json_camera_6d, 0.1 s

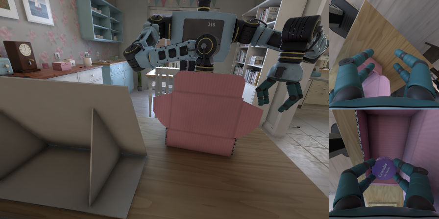R 120 7 541, -6 92 39, -17 38 -91, 35, tips 19 -25 130, 19 26 131, -19 27 131, -19 -26 131. L 368 -19 495, -5 92 38, 53 35 -77, 43, tips 19 30 131, 19 -30 131, -19 -30 131, -19 30 131. Base. Camera 323, 5 -92 -38
{"right": {"position": [0.120, 0.007, 0.541], "rotation": [0.984, 0.122, -0.130, -0.167, 0.380, -0.910], "gripper": 0.035, "thumb": [0.019, -0.025, 0.130], "index": [0.019, 0.026, 0.131], "middle": [-0.019, 0.027, 0.131], "ring": [-0.019, -0.026, 0.131]}, "left": {"position": [0.368, -0.019, 0.495], "rotation": [0.847, -0.164, 0.505, 0.529, 0.348, -0.774], "gripper": 0.043, "thumb": [0.019, 0.030, 0.131], "index": [0.019, -0.030, 0.131], "middle": [-0.019, -0.030, 0.131], "ring": [-0.019, 0.030, 0.131]}, "base": [0.000, 0.000, 0.000]}

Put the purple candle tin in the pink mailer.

{"right": {"position": [0.185, 0.020, 0.523], "rotation": [0.975, 0.133, -0.177, -0.214, 0.363, -0.907], "gripper": 0.020, "thumb": [0.018, 0.000, 0.120], "index": [0.019, -0.014, 0.110], "middle": [-0.019, -0.015, 0.109], "ring": [-0.019, 0.014, 0.109]}, "left": {"position": [0.368, -0.019, 0.495], "rotation": [0.847, -0.163, 0.505, 0.529, 0.349, -0.774], "gripper": 0.044, "thumb": [0.019, 0.030, 0.131], "index": [0.019, -0.030, 0.132], "middle": [-0.019, -0.031, 0.131], "ring": [-0.019, 0.031, 0.131]}, "base": [0.000, 0.000, 0.000]}
